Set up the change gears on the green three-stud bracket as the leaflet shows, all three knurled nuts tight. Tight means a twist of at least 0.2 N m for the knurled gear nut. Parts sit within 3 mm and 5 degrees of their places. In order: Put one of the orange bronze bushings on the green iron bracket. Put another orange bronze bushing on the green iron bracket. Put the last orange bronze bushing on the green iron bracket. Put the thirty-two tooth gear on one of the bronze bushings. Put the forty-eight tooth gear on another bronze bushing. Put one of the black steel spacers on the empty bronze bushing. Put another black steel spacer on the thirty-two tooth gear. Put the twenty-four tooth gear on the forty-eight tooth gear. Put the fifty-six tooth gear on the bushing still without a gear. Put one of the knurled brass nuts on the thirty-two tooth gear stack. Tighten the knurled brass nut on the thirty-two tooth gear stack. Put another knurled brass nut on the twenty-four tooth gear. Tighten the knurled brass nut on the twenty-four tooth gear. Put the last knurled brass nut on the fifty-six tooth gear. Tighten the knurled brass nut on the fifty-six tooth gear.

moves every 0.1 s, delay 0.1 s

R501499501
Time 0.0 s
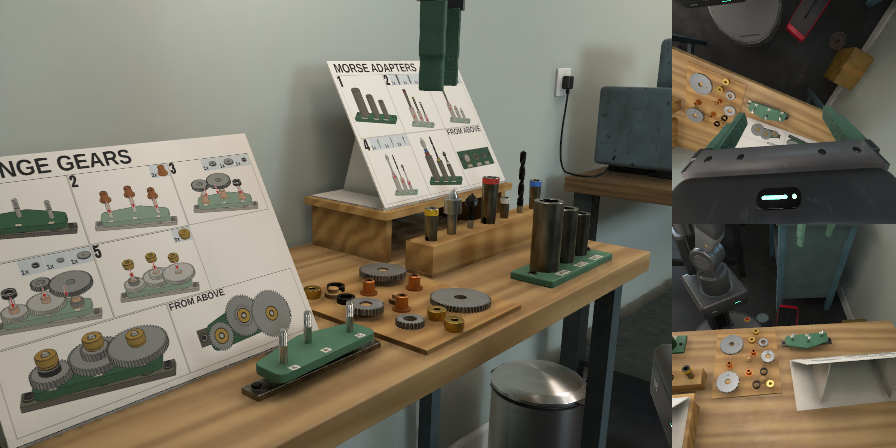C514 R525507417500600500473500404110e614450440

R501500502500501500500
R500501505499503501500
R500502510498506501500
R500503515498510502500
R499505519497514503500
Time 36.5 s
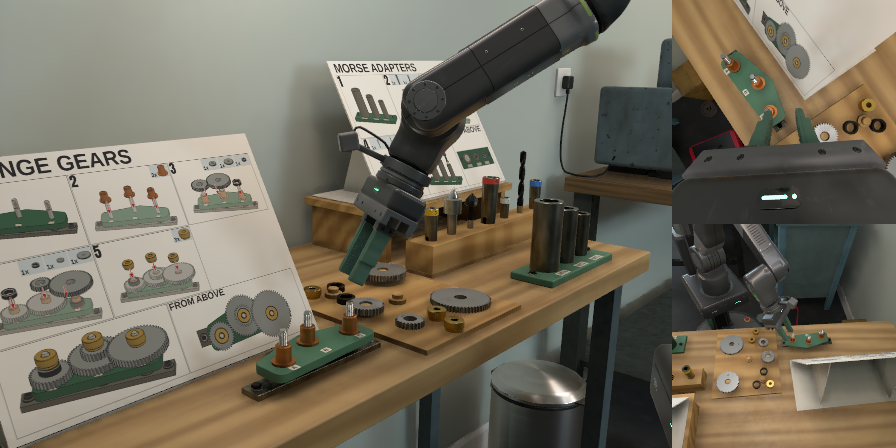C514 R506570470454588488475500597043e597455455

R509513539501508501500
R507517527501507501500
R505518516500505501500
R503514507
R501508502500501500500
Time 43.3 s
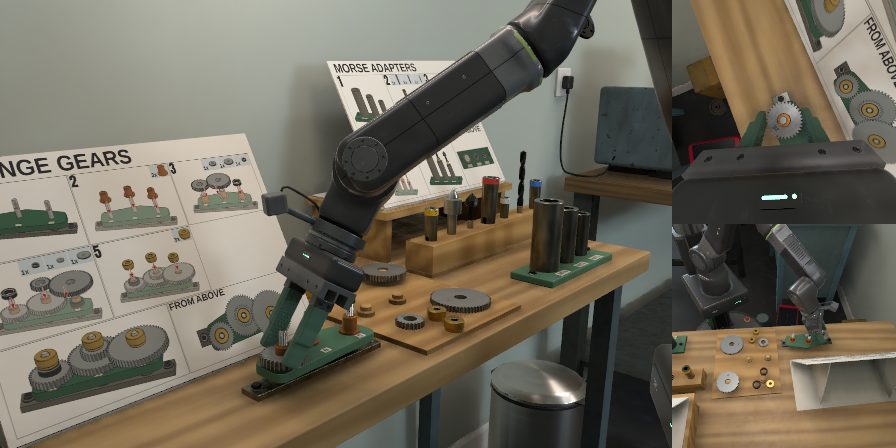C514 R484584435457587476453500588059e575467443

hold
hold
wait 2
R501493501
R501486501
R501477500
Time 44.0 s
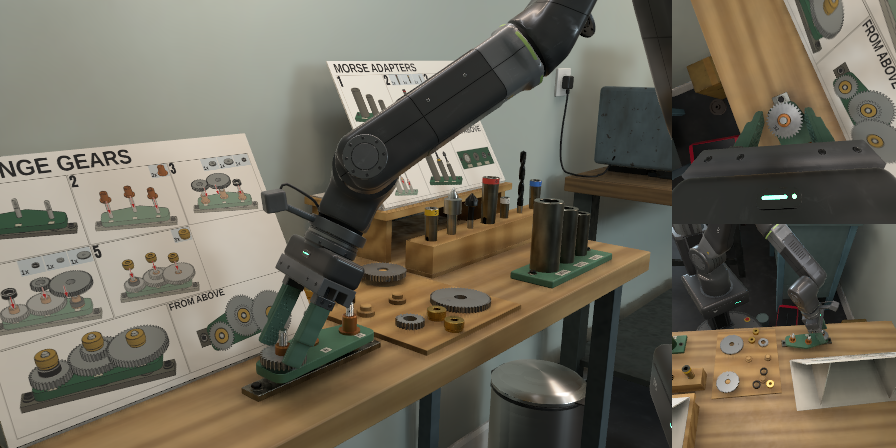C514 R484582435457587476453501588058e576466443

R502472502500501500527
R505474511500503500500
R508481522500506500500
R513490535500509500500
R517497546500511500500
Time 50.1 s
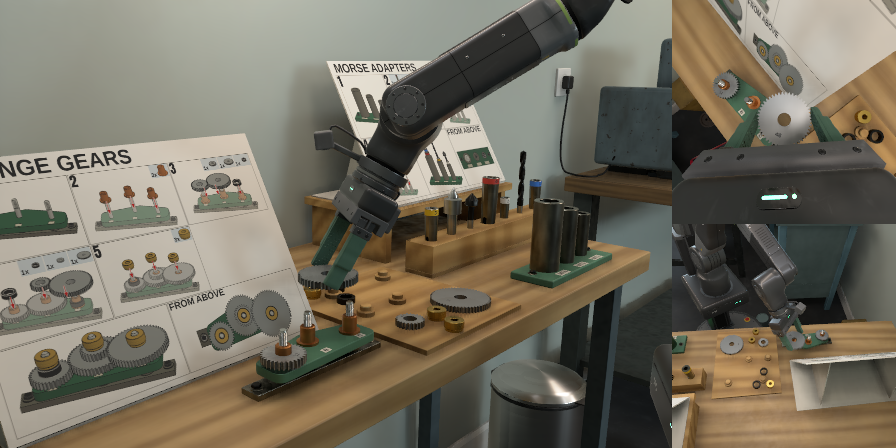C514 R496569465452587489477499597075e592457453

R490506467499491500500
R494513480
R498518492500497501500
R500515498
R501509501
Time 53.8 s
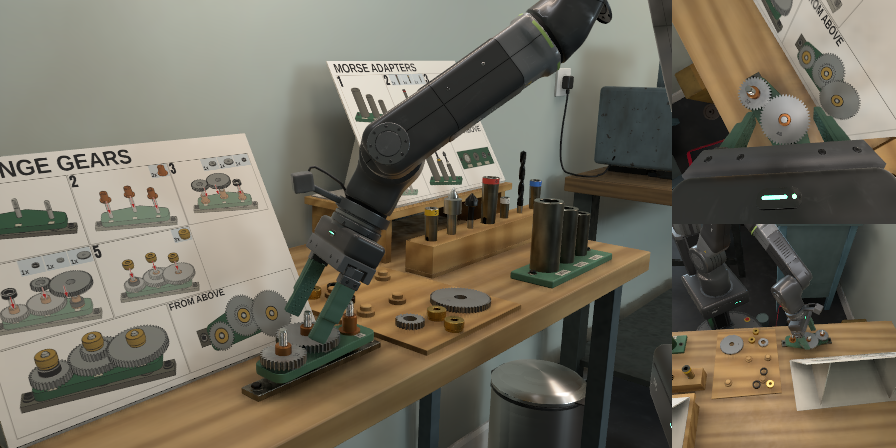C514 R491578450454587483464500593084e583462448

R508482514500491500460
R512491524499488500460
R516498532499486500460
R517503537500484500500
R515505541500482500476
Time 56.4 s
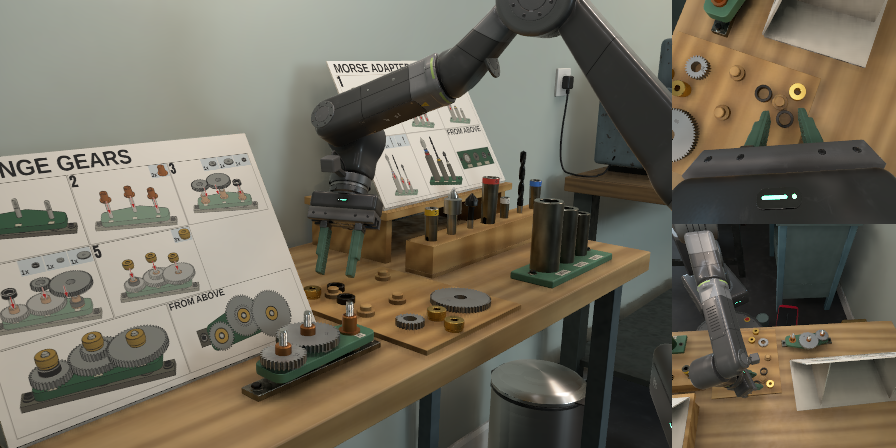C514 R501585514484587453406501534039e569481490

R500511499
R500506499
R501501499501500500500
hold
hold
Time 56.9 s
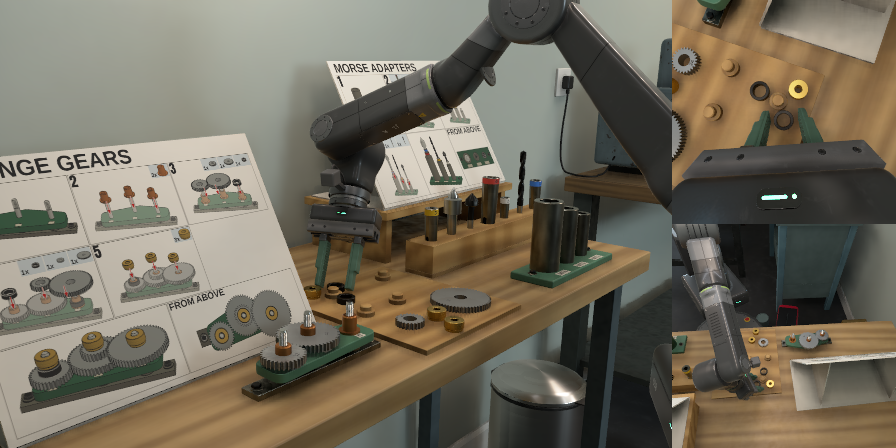C514 R500590514484587453406500533039e567483491

R501500500500500500476
hold
R500499499
hold
hold
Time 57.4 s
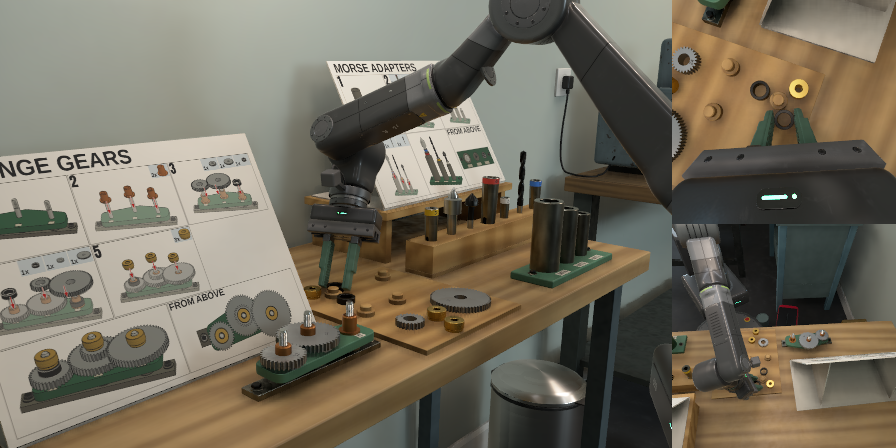C514 R500590514484587454406500533028e567483491

hold
R501494499
R501487499500501500500
R501477495500505500500
R501470488500510500500
R502471477500514500500
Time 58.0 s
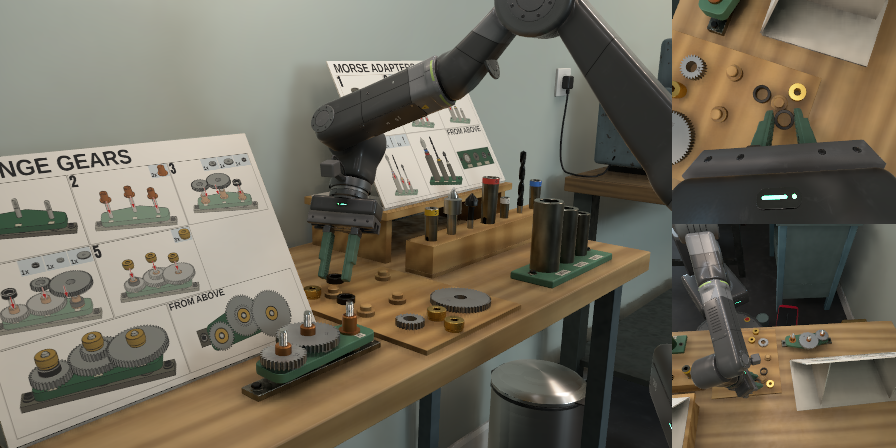C514 R500584513482587454407500536028e570480490

R503475467500517500500
R504481460500518500500
R504486457500518500500
R503490457500518500500
R503492457500518500500
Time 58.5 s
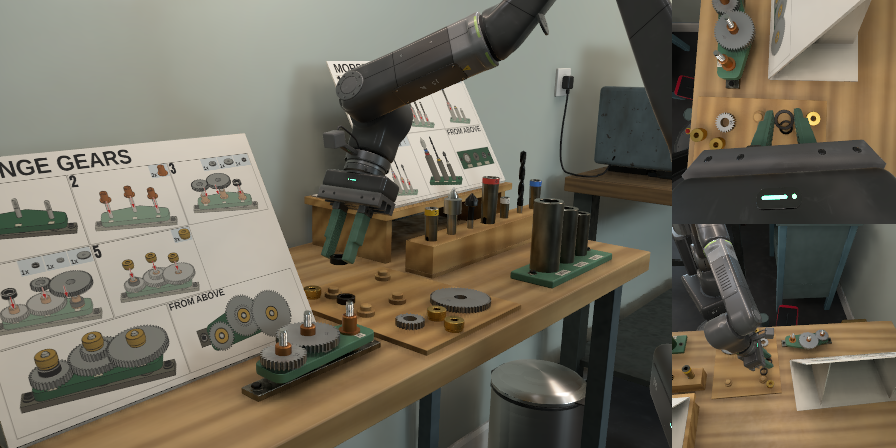C514 R501572495469587462423500563028e582465475

R504493456500518500500
R505494456500518500500
R504494457500517500500
R504496459499517501500
R504502465499515501500
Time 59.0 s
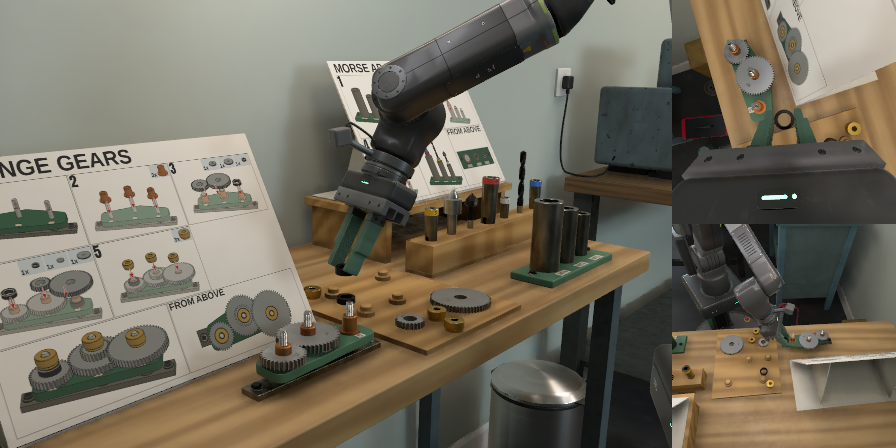C514 R503569471458587475449500586028e593457459

R503508473500512500500
R502514484500508500500
R501518494500504500500
R501515499
R501510500
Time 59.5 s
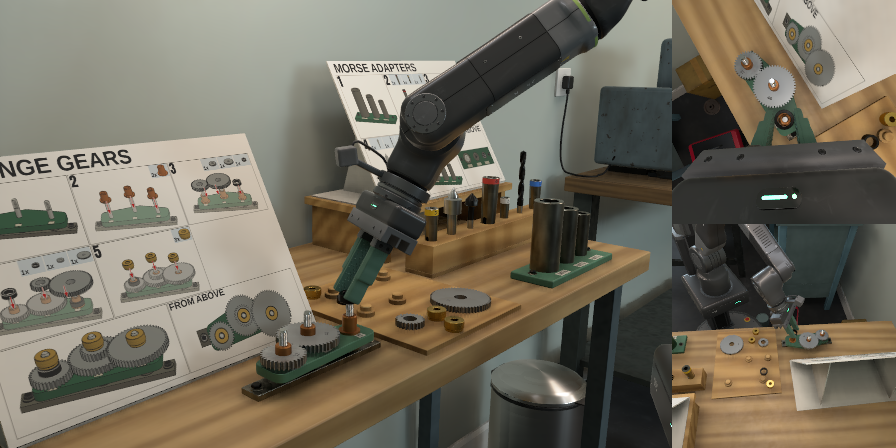C514 R504575459453587484467500594028e593456452

hold
hold
hold
R501500500
R501502501500501500500
R501503501
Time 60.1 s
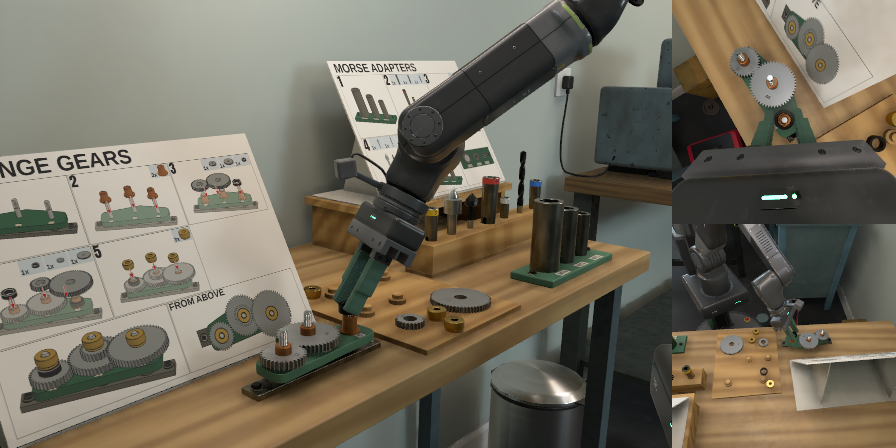C514 R504578459454587483467500594028e591457452

R501504500500500500500
R501504500
R501504500
R501504500
R501504500
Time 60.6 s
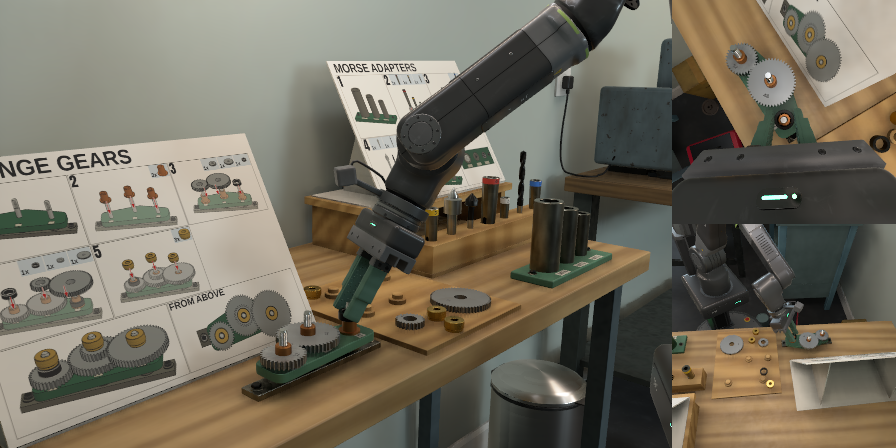C514 R504580459454587484467500594028e590458452

R501503500
R501503500
R501504500
R501504500
R501503500
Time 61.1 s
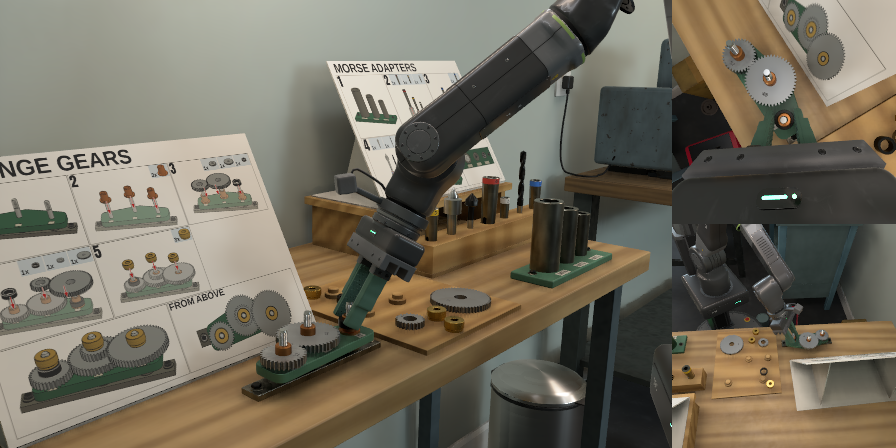C514 R504583459454587484467500594028e588459452

hold
hold
hold
R501499500500500500510
R501499500500500500509
hold
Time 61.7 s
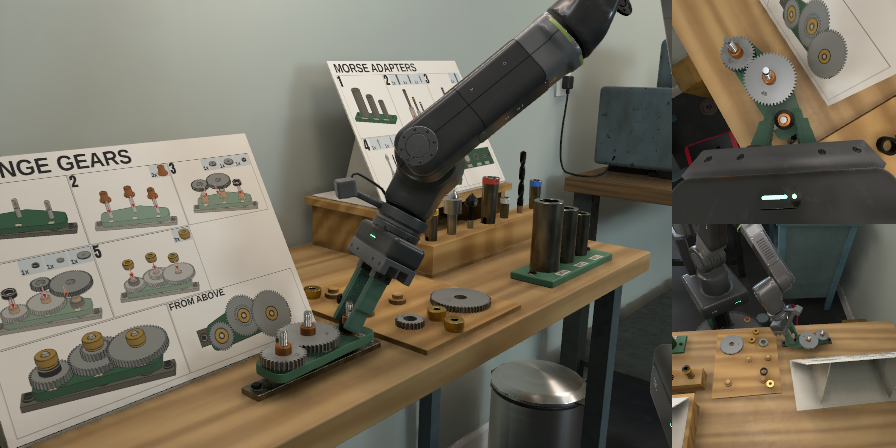C514 R504584459454587484467500594029e587459452

hold
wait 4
R501494500
R501487500
R501478500
R501472502500499500503
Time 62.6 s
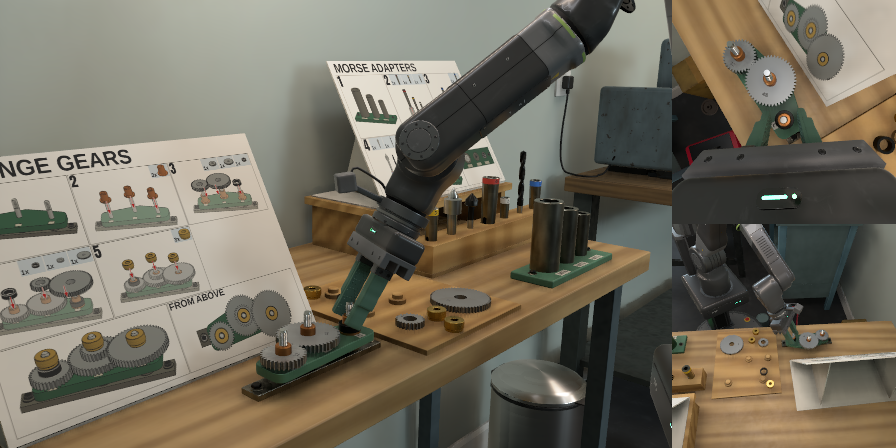C514 R504581459454587484467500594037e589458452

R501476506500494500500
R501484510500489500500
R500491516500485500500
R501495521500482500500
R501499524499482500500
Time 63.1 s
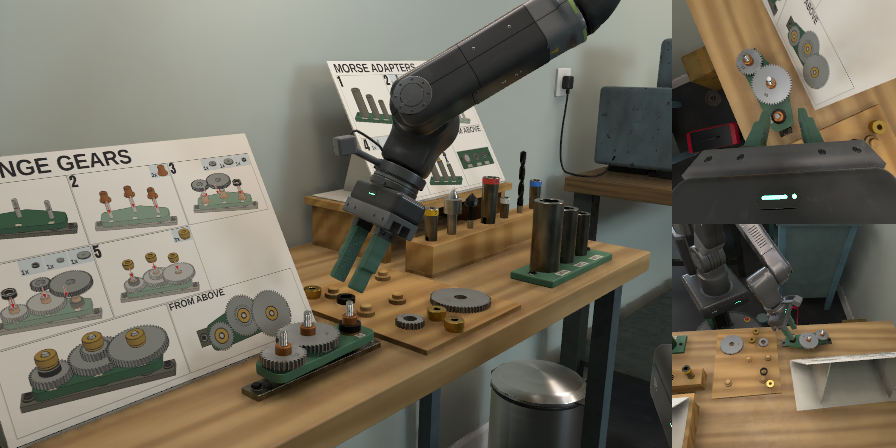C514 R504570463457587477453500588040e595456455

R501501524499482501500
R501502523500482501500
R501502522500482500500
R501502522500482500500
R501503523500482500500
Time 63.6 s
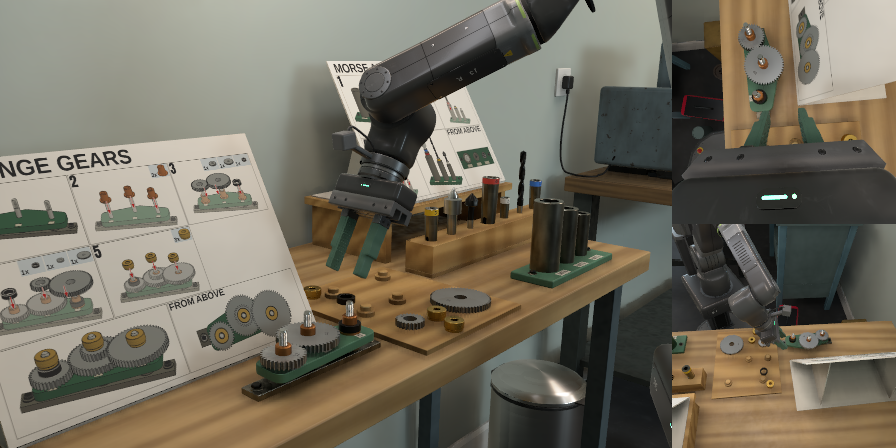C514 R504571476467587463426500567040e588460465

R502503523500482500500
R502503523500482500500
R501504523500482500500
R501506522500482500500
R501507521500483500500
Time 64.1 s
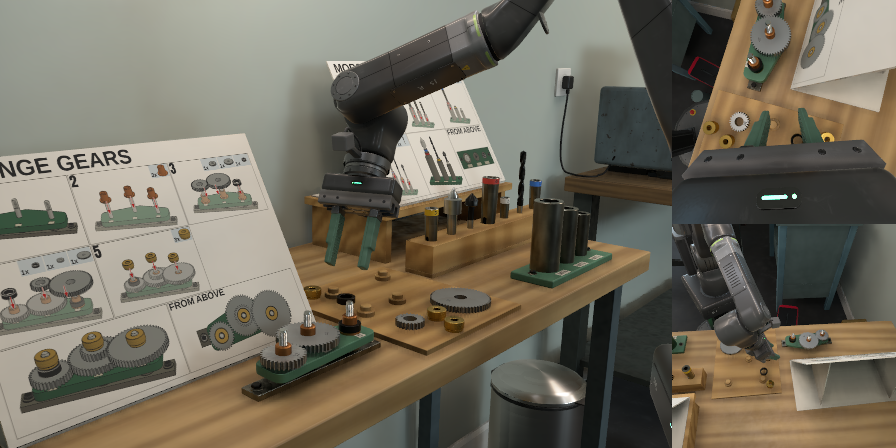C514 R504573489481587454407500537040e579467475

R501508520500483500500
R501510516500485500500
R501512512500487500500
R501511507500490500500
R501509504500492500500
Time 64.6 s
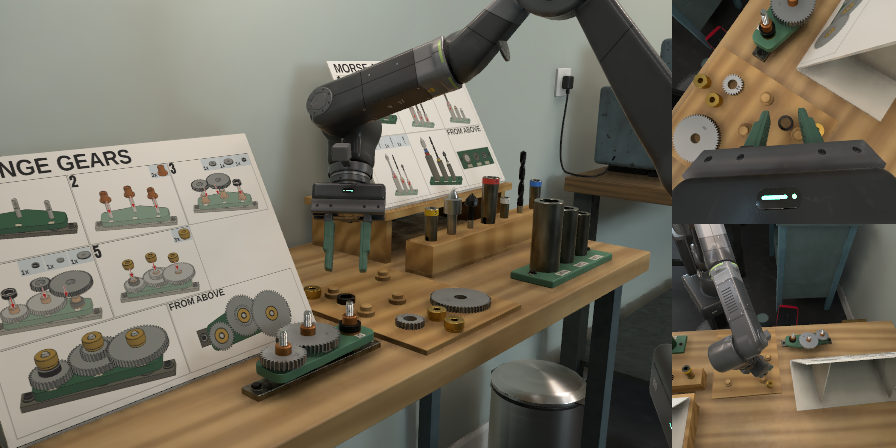C514 R505578499496586450400500508040e570476483

R502508501500495500500
R501507500501498501500
hold
R500500500500500500500
hold
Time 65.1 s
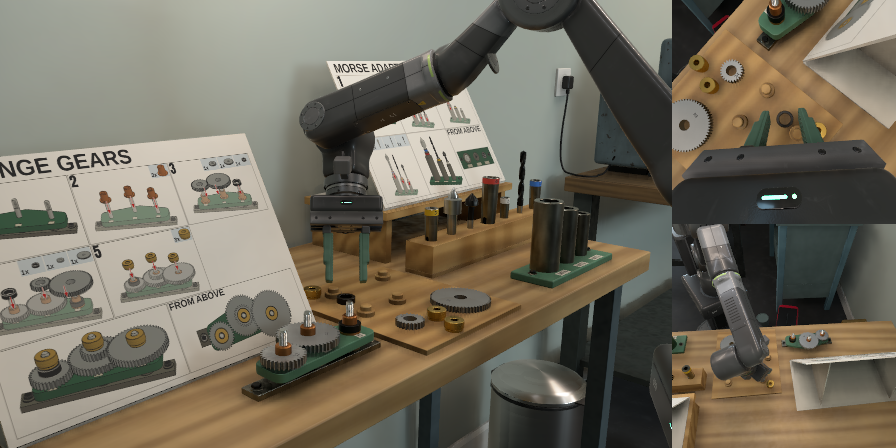C514 R505583500500587450400499499040e567479484

hold
R501504499
R501508498
R501512498
R501513499
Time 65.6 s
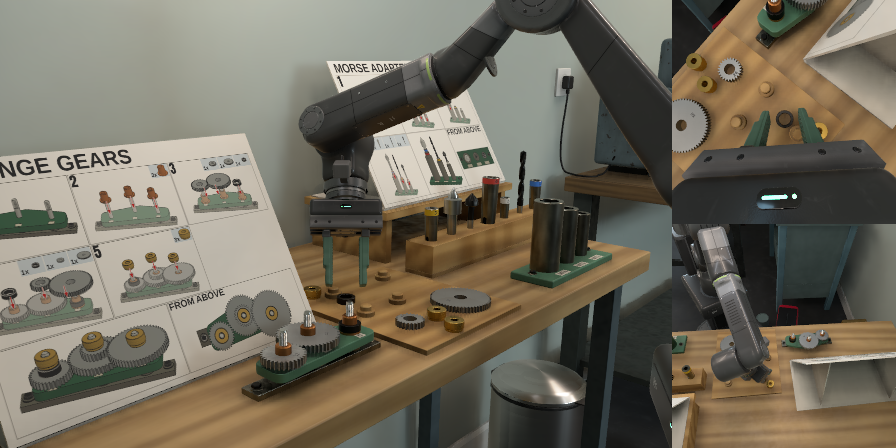C514 R505585500500586450400500500040e566480484

R500510500
R501506500
R501502499
R501500499
R501499499500500500476
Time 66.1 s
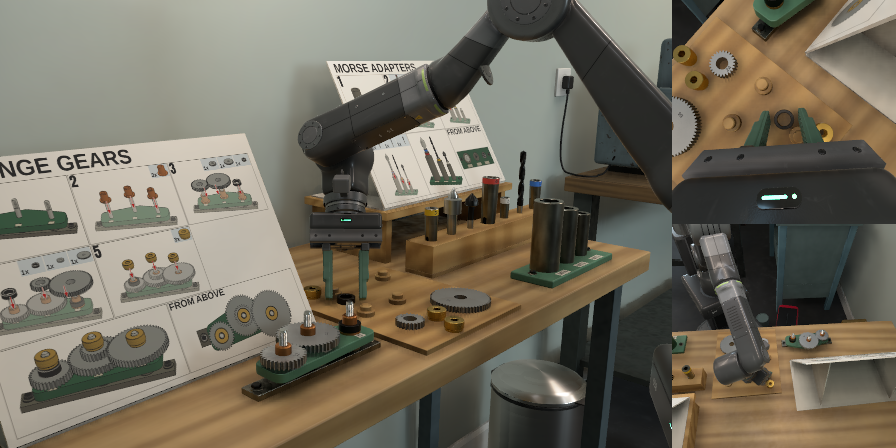C514 R505590500500586450400500499040e565482485

hold
hold
hold
hold
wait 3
R500494500
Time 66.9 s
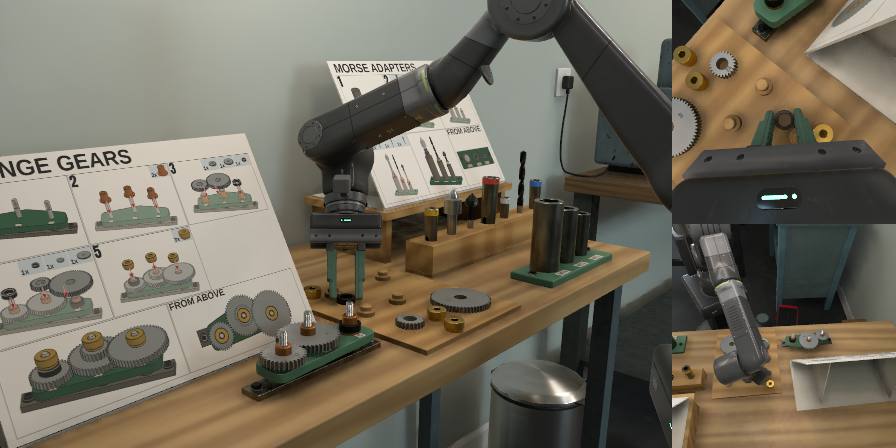C514 R505590500500586450400500499028e565482485

R500486499500501500500
R499477493500506500500
R497471486500511500500
R493472475501515500500
R489478465500517500500
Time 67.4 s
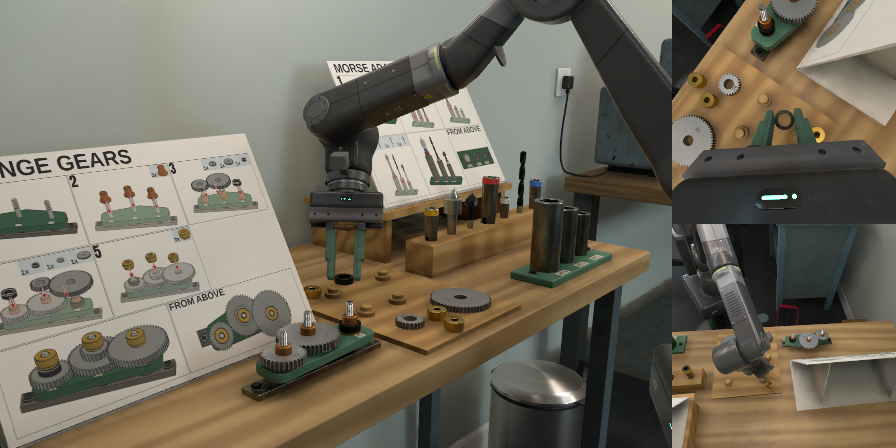C514 R503579496494587450401500511028e569477482

R488485459500518500500
R487489458500519500500
R487491457500519500500
R488493457500519501500
R488494457500519501500
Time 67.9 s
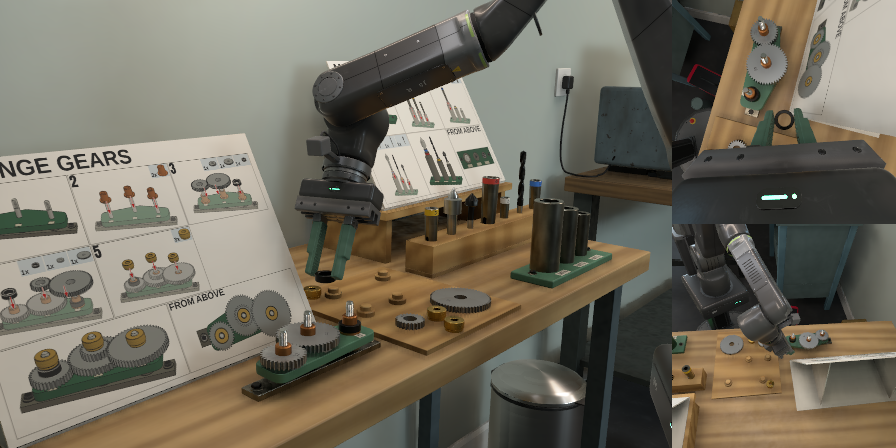C514 R496573474478587456411500545028e577467468

R488494458500519500500
R488494458500519500500
R488494458500519500500
R488494458500518501500
R489496460500518501500
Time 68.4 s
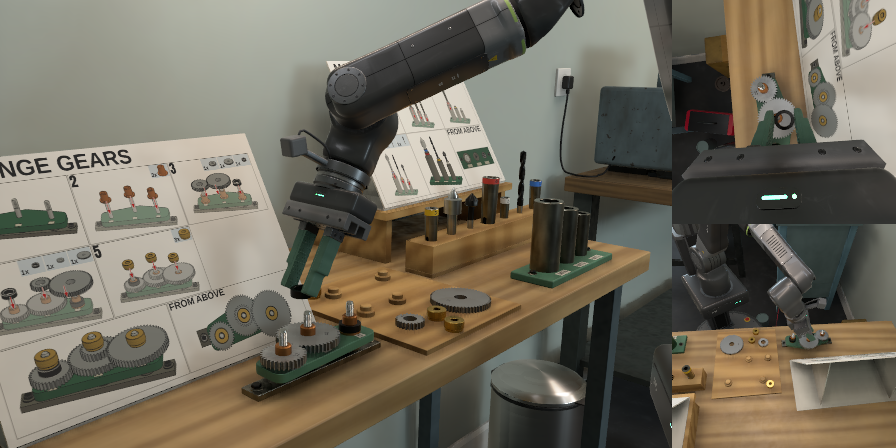C514 R488570450463587467433500574028e582462454

R490501465500516500500
R492506472500514500500
R495514483500509501500
R499518493500505501500
R501516499
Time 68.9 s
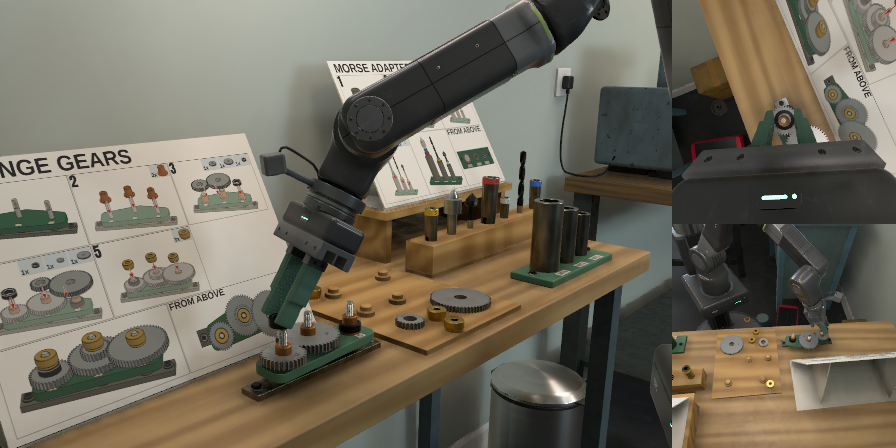C514 R483574435456587477453499588028e581463443

R501509500
R502504501
hold
hold
hold
hold
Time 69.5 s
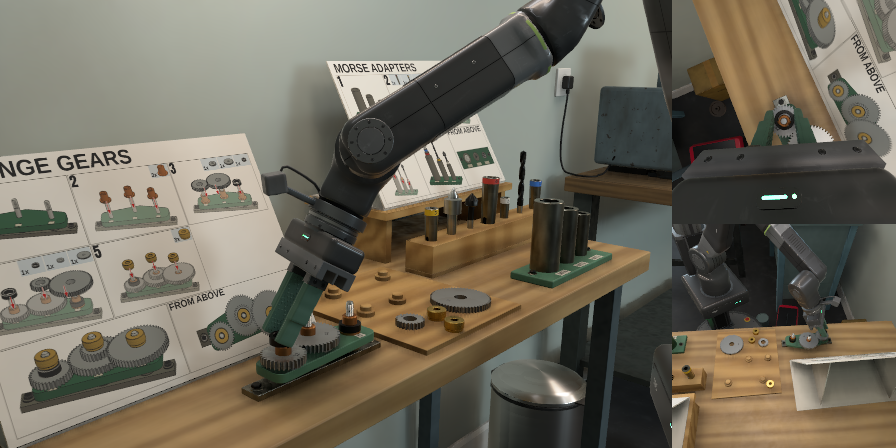C514 R484578435456587478454499589028e579464443

hold
R501499501
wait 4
R502501500
R502502500
R502503500
R501503500
R501503501
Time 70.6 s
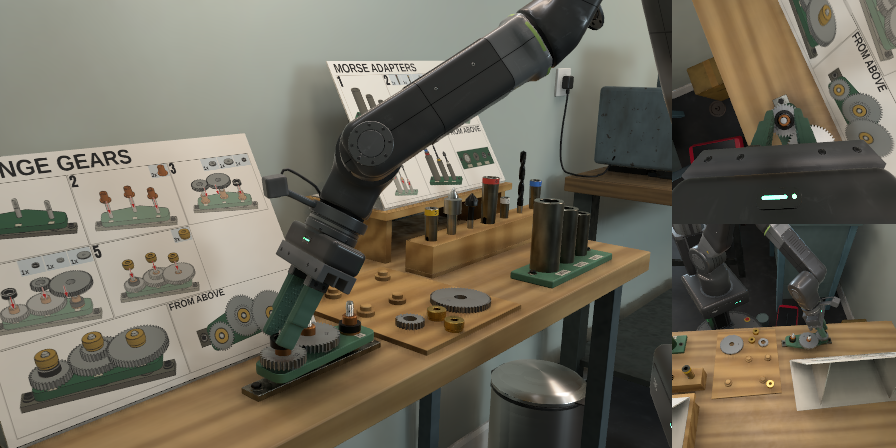C514 R484579435456587477454499589028e578465443

R501503501
R501503500
R501502500
hold
hold
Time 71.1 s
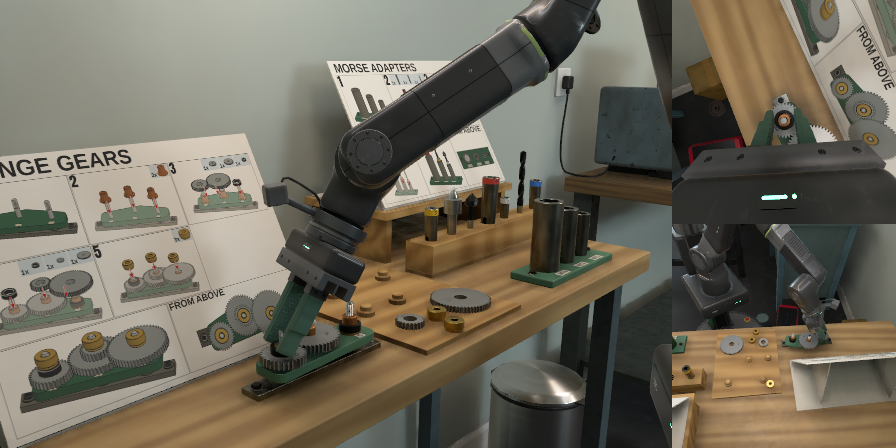C514 R484581435456587477454500589028e577465442

R501500501500500500510
R501500501500500500509
hold
hold
hold
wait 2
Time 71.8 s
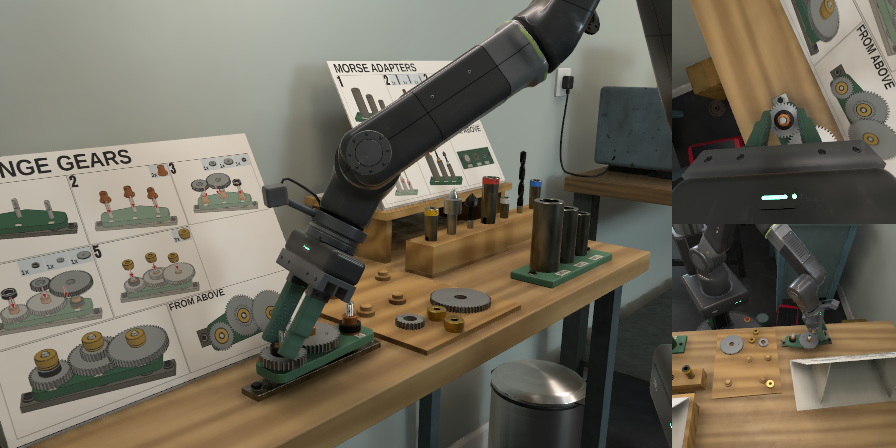C514 R484581435456587477454500589037e577466443

hold
R501493500
R501485500
R503478502
R506474506500501500510
R515480516500504499500
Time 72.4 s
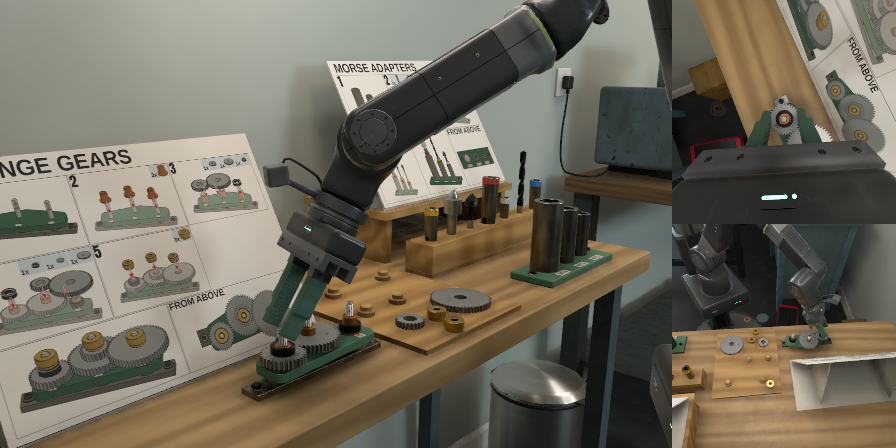C514 R484574436456587478454499589037e580463443

R525490526500506499500
R532498534500507500500
R537503539500507500500
R539506541500507499500
R539506541500508499500
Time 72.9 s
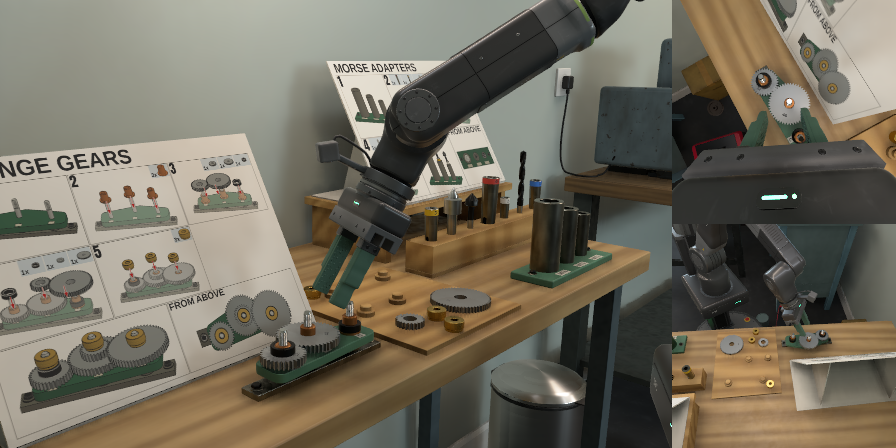C514 R500572452454587483465500594047e593457449

R539506541500508499500
R538507539500508499500
R533509535501507499500
R528511530501506499500
R521513522501505499500
